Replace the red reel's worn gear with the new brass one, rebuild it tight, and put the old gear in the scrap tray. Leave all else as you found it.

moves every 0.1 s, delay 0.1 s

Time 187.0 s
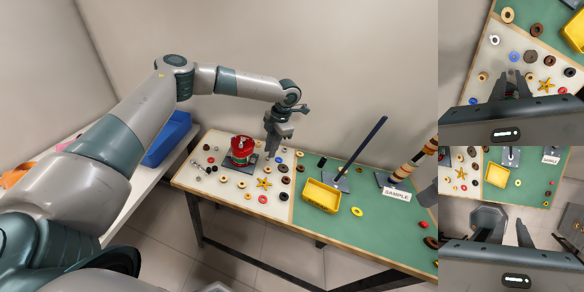C543 R597571285500600500593500463029e654518225 L552627373500600500524500403026e469542361

L499521499
L499515500e504509500
Le503505500
hold
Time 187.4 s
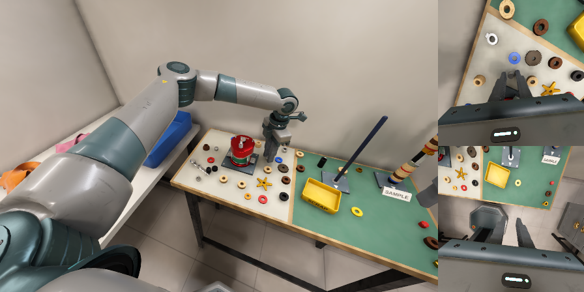C543 R597571285500600500593500463029e654518225 L552634373500600500524500403026e470547361

hold
hold
hold
L499499499500500500474
hold
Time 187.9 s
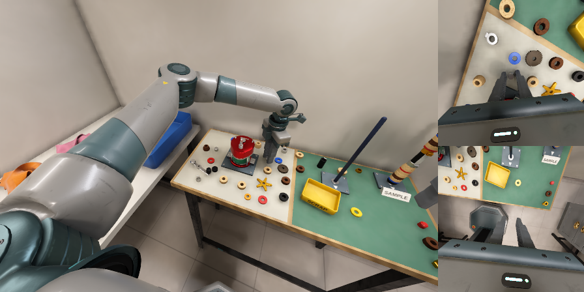C543 R597572285500600500593500463029e654519225 L552635373500600500524500403026e470548361

hold
hold
L499496500
L499491500
L499485500
